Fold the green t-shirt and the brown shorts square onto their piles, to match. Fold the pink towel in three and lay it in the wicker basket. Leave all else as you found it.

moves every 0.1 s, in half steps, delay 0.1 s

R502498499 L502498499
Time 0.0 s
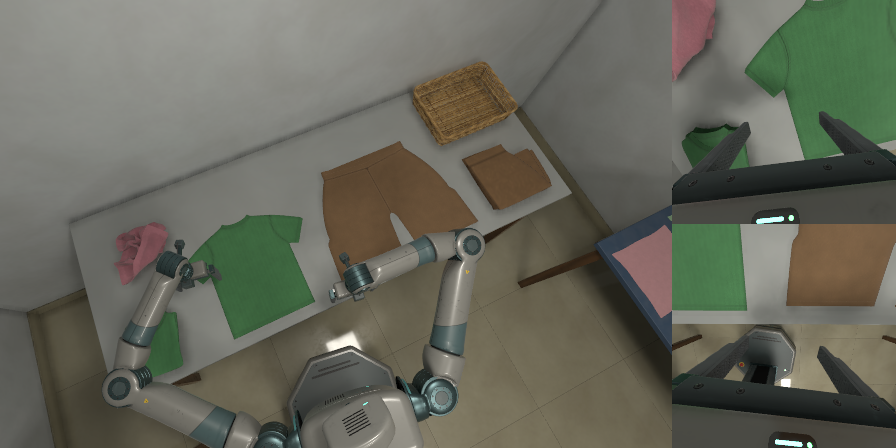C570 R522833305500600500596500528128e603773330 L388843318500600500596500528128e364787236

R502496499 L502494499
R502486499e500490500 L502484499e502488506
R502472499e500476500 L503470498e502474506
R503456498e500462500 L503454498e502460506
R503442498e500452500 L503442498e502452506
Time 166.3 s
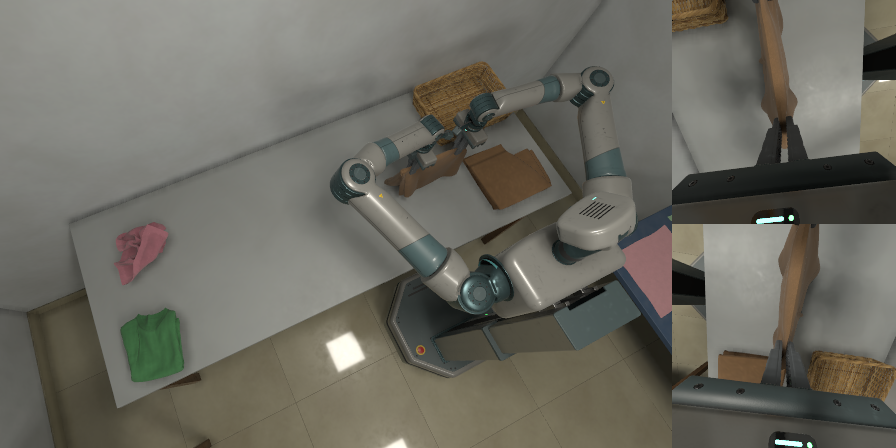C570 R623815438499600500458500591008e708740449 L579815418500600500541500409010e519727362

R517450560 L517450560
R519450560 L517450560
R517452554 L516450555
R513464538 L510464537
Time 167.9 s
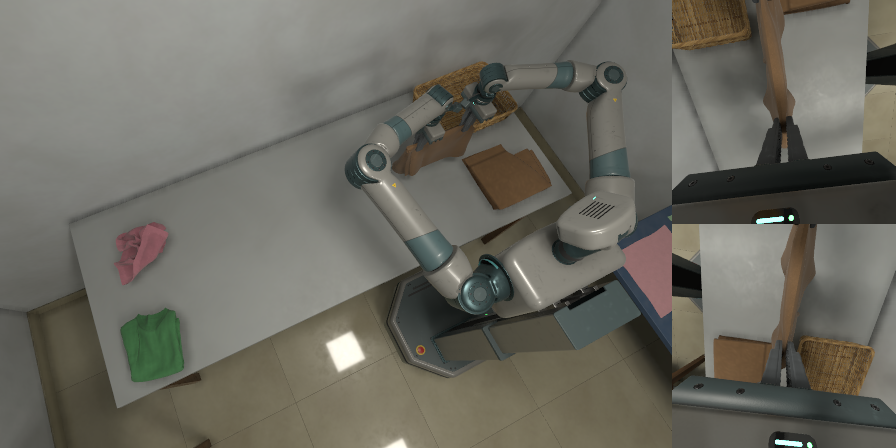C570 R627803453499600500458500591008e713736448 L583804432500600500541500409010e527723368

hold
hold
hold
hold
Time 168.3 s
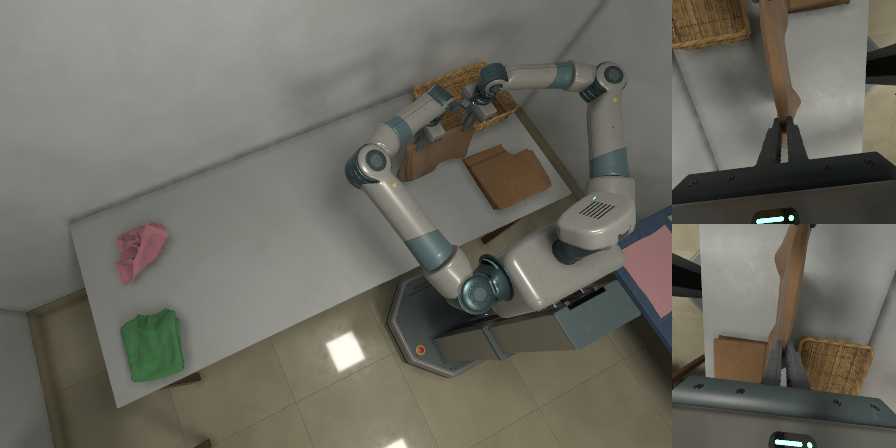C570 R627803453499600500458500591008e712736448 L583804432500600500541500409010e527723368

hold
hold
hold
hold
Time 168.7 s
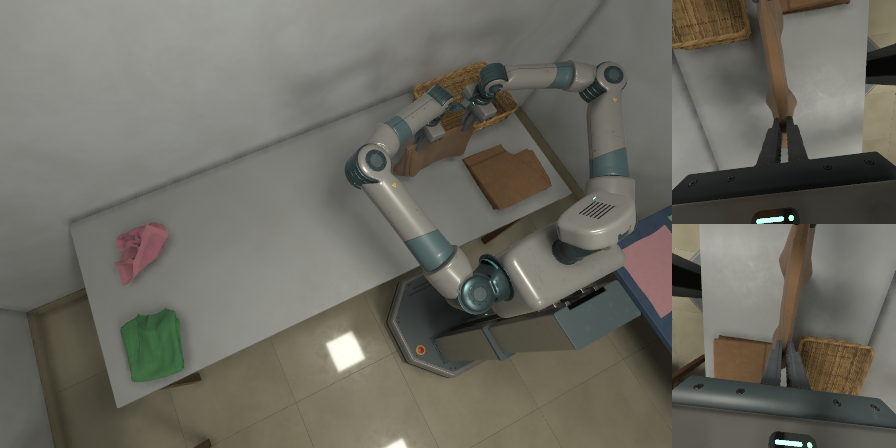C570 R627803453499600500458500591008e712736448 L583804432500600500541500409010e527723368

hold
hold
hold
hold
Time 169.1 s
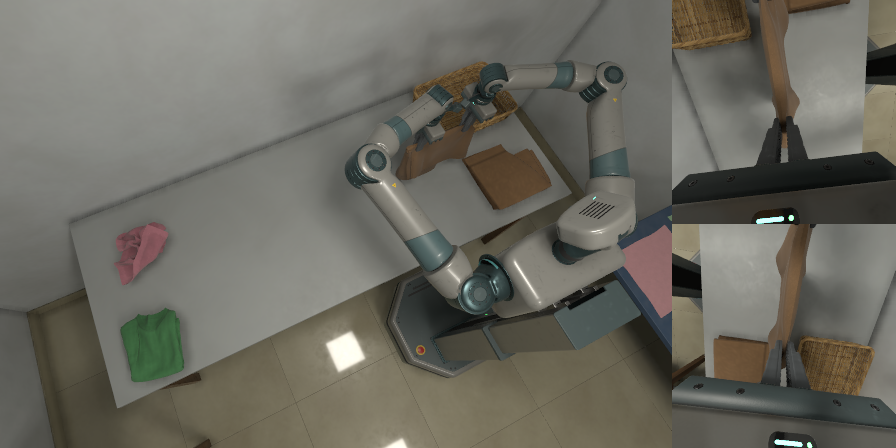C570 R627803453499600500458500591008e712736448 L583804432500600500541500409010e527723368

hold
hold
hold
hold
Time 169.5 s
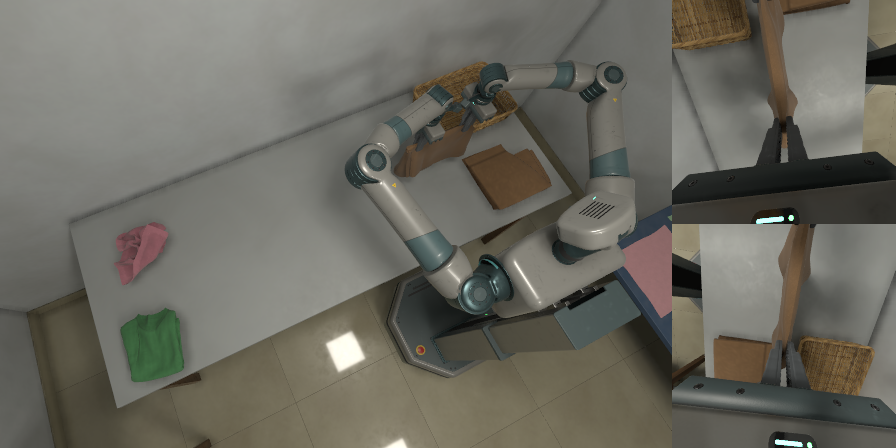C570 R627803453499600500458500591008e712736448 L583804432500600500541500409010e527723368

hold
hold
hold
hold
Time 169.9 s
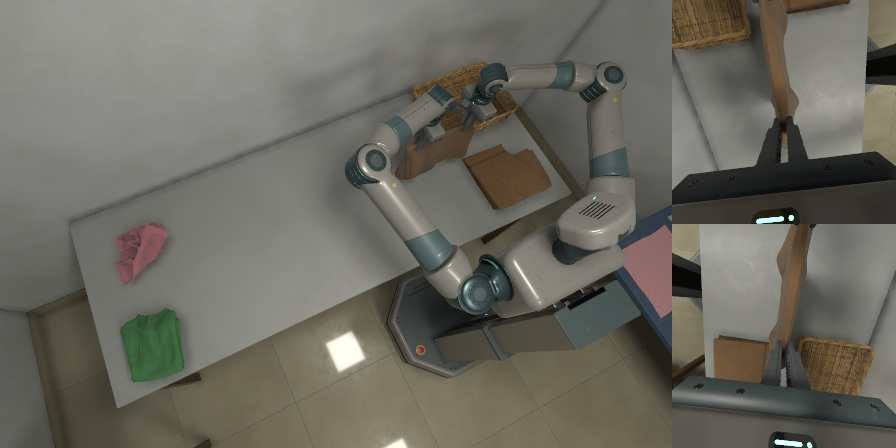C570 R627803453499600500458500591008e712736448 L583804432500600500541500409010e527723368

hold
hold
hold
B498497498
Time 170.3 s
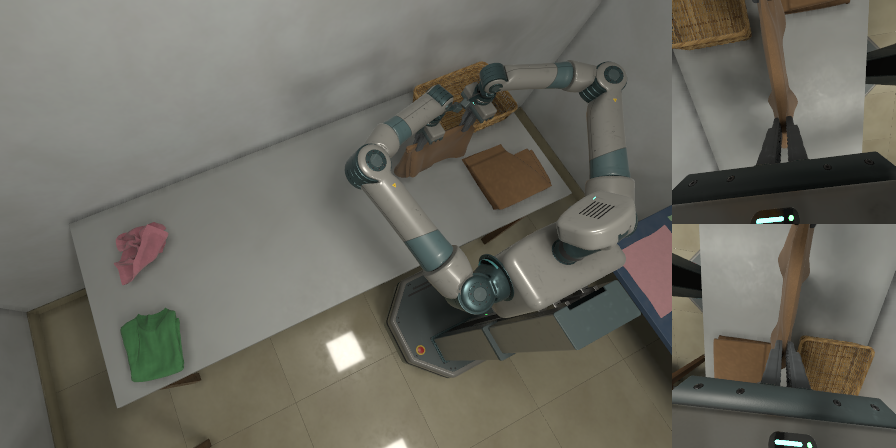C570 R627803453499600500458500591008e712736448 L583804432500600500541500409010e527723368

B493489494
B486477489
B478466484
B472457479
